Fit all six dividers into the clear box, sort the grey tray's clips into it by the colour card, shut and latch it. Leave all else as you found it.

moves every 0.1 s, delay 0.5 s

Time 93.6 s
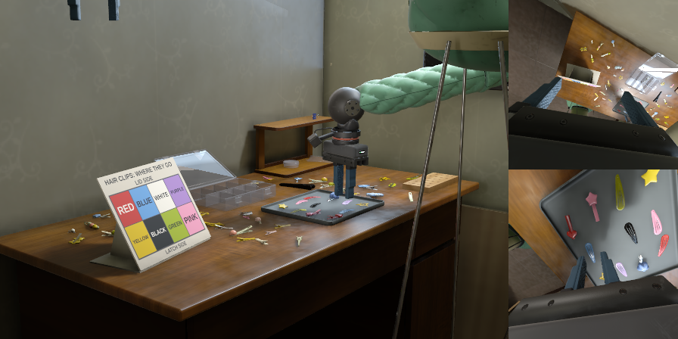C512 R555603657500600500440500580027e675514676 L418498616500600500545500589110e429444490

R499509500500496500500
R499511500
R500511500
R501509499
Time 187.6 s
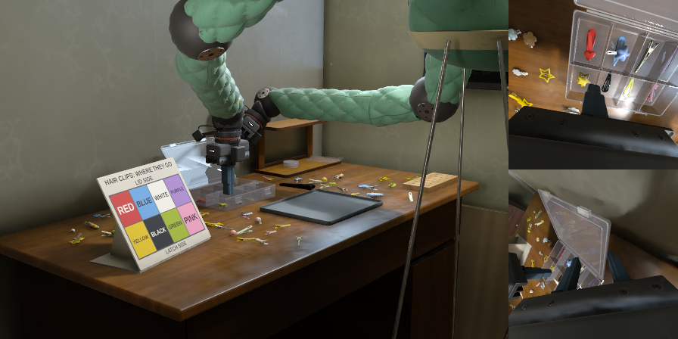C512 R478592723439569461477531592042e611543665 L483605675500600500564500577000e479500558

R514490491510488507497 L507488496509500492500
R515491489511488507500 L509483488516500487500e476516460
R515490489511488507503 L511482478520500484540e472525442
R514494489511487507500 L512483469523500481540
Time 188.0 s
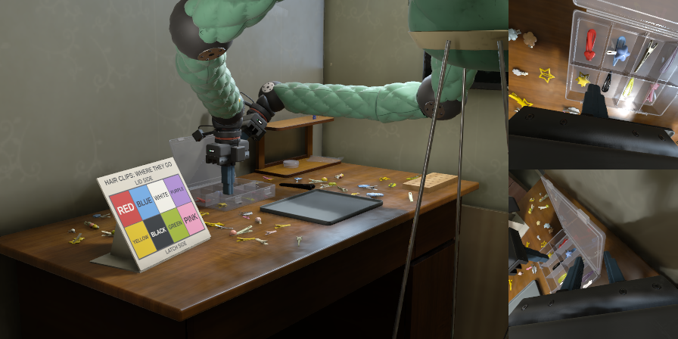C512 R482588722439569461458514590034e616542666 L483605676500600500564500577000e479501557

R513499491511487507506 L514486470523500480540
R512501493511487507500 L511497479521500482540
R513503494510488507506 L510507493517500486525
R513508491510488507500 L508510501512500490500
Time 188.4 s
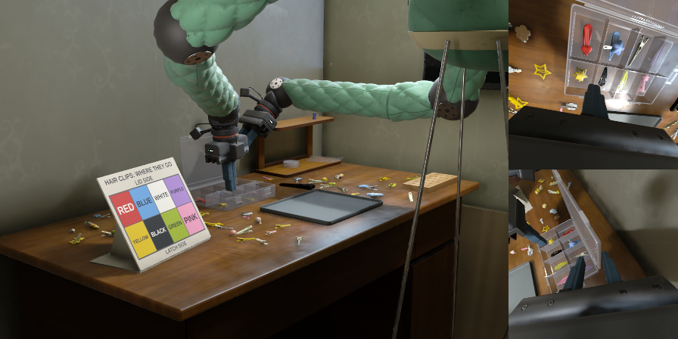C512 R487585719439569461442495581031e626542666 L486601673514598517563478575000e467506539

R513512487511487507507 L505507504508500494500
R513513484511487508500 L502502502504500497500
R512513485511487508509 L500499499
R510516486511488507500
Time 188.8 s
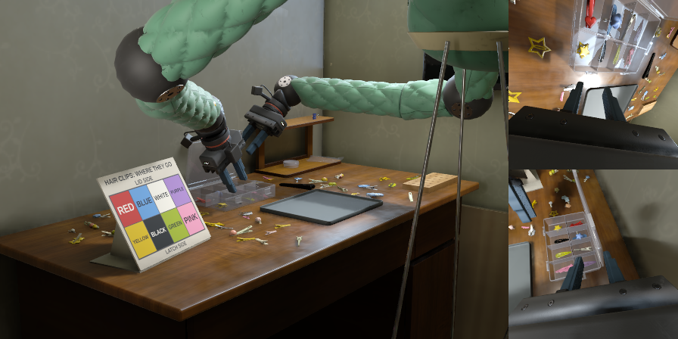C512 R492585716440570461430478568037e631542666 L491597663536583542554444564044e463517518

R509517488511489506500
R508516491508491505500
R507512496505493504500
R507510498503496502500
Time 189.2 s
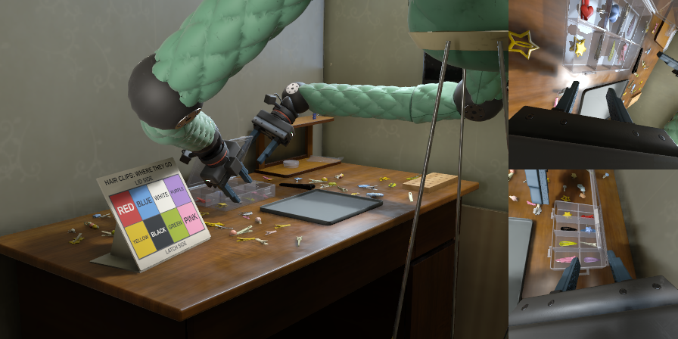C512 R498590712439569460423461549050e637543663 L493601664544573552547432556050e468525513

R507508500
R507504503
R507502504
R504499503
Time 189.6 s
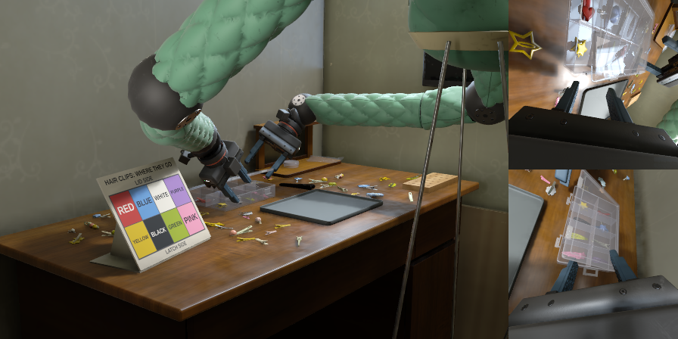C512 R502598707440569460420446528059e641545660 L492601664544573552547432556050e468525513

hold
hold
hold
R501487500
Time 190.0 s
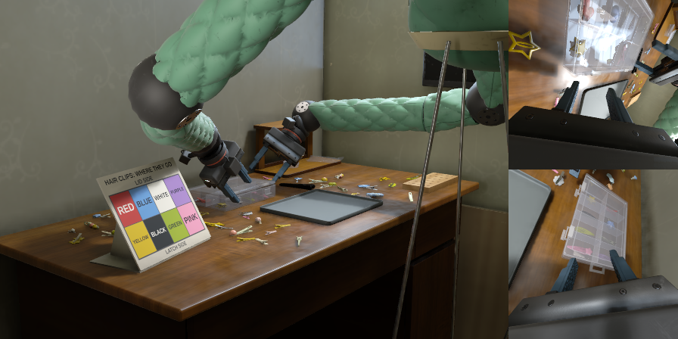C512 R504602708440569460420445525059e642545659 L492601664544573552547432556050e468525513

R501477500500501499500
R497476496495508495500
R491483490490516490460
R487491486486522486460
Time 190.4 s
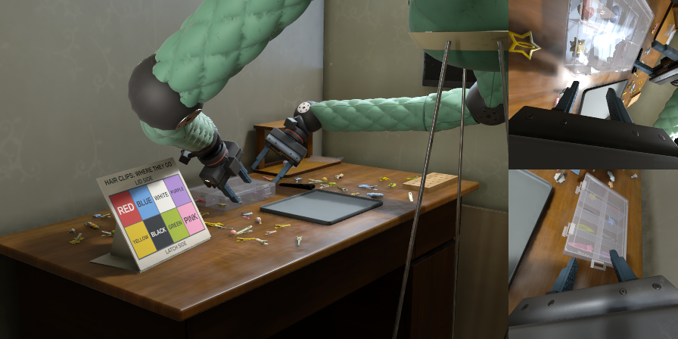C512 R505602708440569460420445525059e642545660 L492601664544573552547432556050e468525513

R486497485484524484460e481507494
R486499484483526483460
R487500484482527483466
R487500484482527483500
